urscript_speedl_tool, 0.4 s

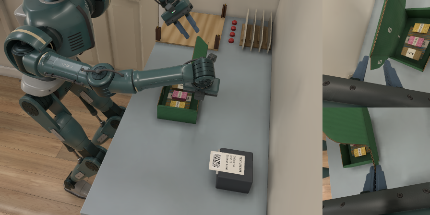R 133 801 823, 5 89 45, 98 4 -19, 2. L 117 722 1087, 60 74 -31, -76 65 9, 36. Base. Camera 995, 0 72 69, 100 0 0

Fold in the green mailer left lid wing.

speedl(in_tool([0.000, 0.000, 0.000, 0.00, 0.00, 0.00]), a=5) # right
rq_move(247) # right
speedl(in_tool([-0.133, -0.055, 0.067, -1.13, 0.38, -0.30]), a=5) # left
rq_move(170) # left
set_base([0.000, 0.000, 0.000])
